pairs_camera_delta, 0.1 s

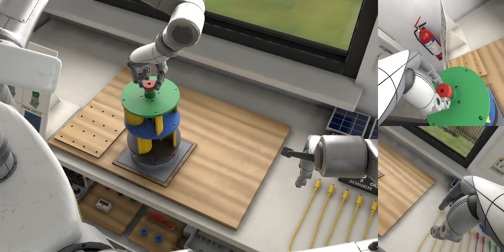R 256 107 1037, -16 64 75, 33 -68 66, 23, tips 14 24 134, 16 78 136, 7 46 80, -11 43 71. L -107 -112 1200, 1 70 71, 97 16 -17, 14, tips 15 -28 134, 16 -70 135, 7 -47 70, -11 -45 62. Camera 1086, 0 -70 -72

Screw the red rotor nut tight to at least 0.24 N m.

R: position x=+0 y=+0 z=+0 grip=-1 thumb thumb_x=+0 thumb_y=-1 thumb_z=+0 index index_x=+0 index_y=+0 index_z=+0 middle middle_x=+0 middle_y=+0 middle_z=+0 ring ring_x=+0 ring_y=+0 ring_z=+0 | L: position x=+1 y=+0 z=+0 rotation rx=+0.0 ry=+20.2 rz=+20.8 grip=-14 thumb thumb_x=+2 thumb_y=-24 thumb_z=-7 index index_x=+4 index_y=+24 index_z=-9 middle middle_x=+0 middle_y=-1 middle_z=-2 ring ring_x=+0 ring_y=-1 ring_z=-1
